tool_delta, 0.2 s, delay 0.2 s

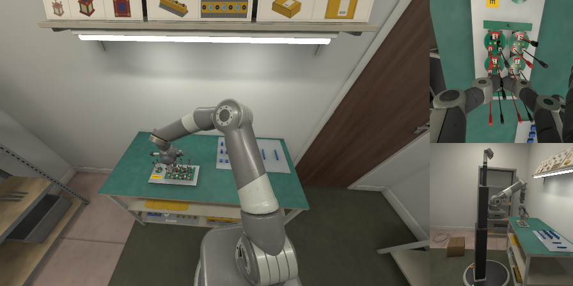R -256 746 524, 1 99 11, 7 -11 99, 0, tips 0 -13 175, 30 108 171, 0 10 178, -30 94 177. Base. Head -7 46. Camera 896, 0 72 70, 100 0 0

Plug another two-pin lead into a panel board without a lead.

R500494506t500510495i500500500m500483492r500500500 B500500500
